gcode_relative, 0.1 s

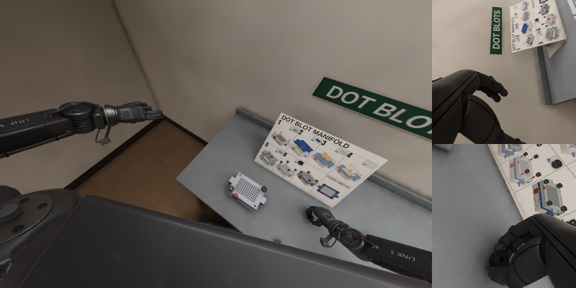R 299 -386 16, 0 0 -100, 96 28 0, 17, tips 13 23 104, 20 54 105, 5 53 105, -8 34 53, -18 33 48. L 447 340 351, 73 -9 -67, -14 95 -27, 66, tips 13 0 105, 20 -78 105, 5 -79 105, -9 -34 56, -18 -33 50. Base. Camera 121 16 748, 54 12 -83, 22 -98 0

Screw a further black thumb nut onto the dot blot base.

T1 G91 G1 X0.0 Y-0.4 Z7.8 A0.0 B0.0 C0.0 S2.9
T2 G91 G1 X0.0 Y0.0 Z0.0 A0.0 B0.0 C0.0 S66.5
